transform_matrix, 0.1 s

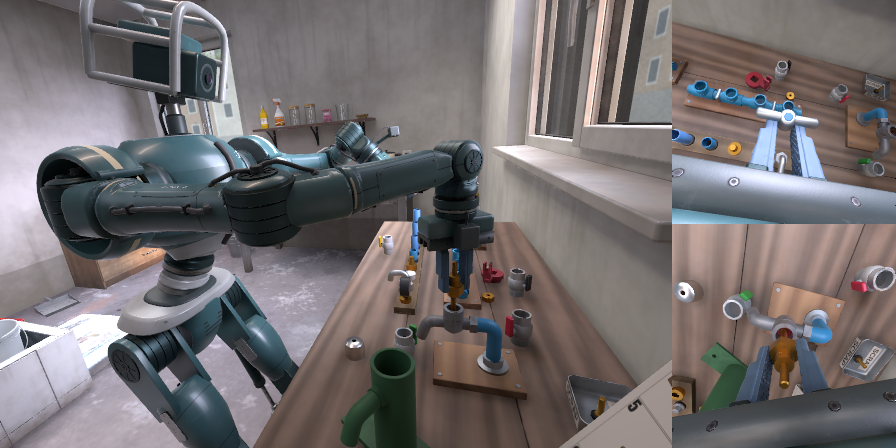R 585 -18 957, 0 -1 -100, 88 48 -1, 27. L 476 265 1063, 71 3 -71, 4 -100 0, 16. Base. Camera 579 -536 1222, -35 89 -28, 94 34 -9
right matrix: -0.484 0.875 0.000 0.585 0.875 0.484 -0.014 -0.018 -0.012 -0.006 -1.000 0.957; gripper: 0.027
left matrix: 0.705 0.043 0.708 0.476 0.028 -0.999 0.033 0.265 0.709 -0.004 -0.705 1.063; gripper: 0.016
base: 0.000 0.000 0.000

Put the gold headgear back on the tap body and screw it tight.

right matrix: -0.404 0.915 -0.001 0.585 0.915 0.404 -0.014 -0.018 -0.012 -0.007 -1.000 0.951; gripper: 0.000
left matrix: 0.704 0.043 0.709 0.476 0.028 -0.999 0.033 0.265 0.709 -0.004 -0.705 1.063; gripper: 0.000
